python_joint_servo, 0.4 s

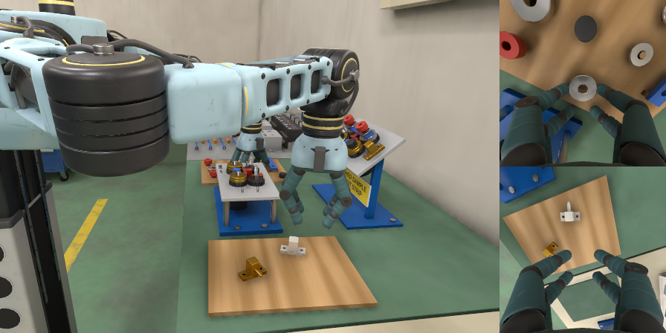R joints 81 59 -78 97 86 -94 59, 496 -290 136, 1 1 -100, 94 -35 0, 31, tips 19 -23 131, 19 24 131, -19 23 131, -19 -23 131. L joints 75 44 -91 100 77 -81 -93, 466 170 23, -1 1 -100, 87 50 0, 35, tips 18 25 131, 19 -26 131, -19 -18 129, -19 19 129. Torso joints 727. Base. Camera 308 -759 392, 16 93 -34, 99 -16 3
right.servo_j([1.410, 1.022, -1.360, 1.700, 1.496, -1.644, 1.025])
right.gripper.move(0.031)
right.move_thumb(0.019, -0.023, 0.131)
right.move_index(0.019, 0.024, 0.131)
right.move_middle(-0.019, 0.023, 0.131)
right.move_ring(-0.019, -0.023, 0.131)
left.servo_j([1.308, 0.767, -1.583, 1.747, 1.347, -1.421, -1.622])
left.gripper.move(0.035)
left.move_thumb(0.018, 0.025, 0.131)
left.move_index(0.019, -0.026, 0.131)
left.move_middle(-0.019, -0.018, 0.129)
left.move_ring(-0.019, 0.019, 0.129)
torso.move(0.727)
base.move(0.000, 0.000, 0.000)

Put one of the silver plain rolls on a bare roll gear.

right.servo_j([1.406, 1.024, -1.362, 1.703, 1.493, -1.638, 1.026])
right.gripper.move(0.030)
right.move_thumb(0.018, -0.024, 0.131)
right.move_index(0.019, 0.024, 0.132)
left.servo_j([1.378, 0.770, -1.541, 1.792, 1.412, -1.502, -1.496])
left.gripper.move(0.019)
left.move_thumb(0.018, 0.012, 0.128)
left.move_index(0.019, -0.007, 0.126)
left.move_middle(-0.019, -0.008, 0.126)
left.move_ring(-0.019, 0.008, 0.126)
torso.move(0.730)
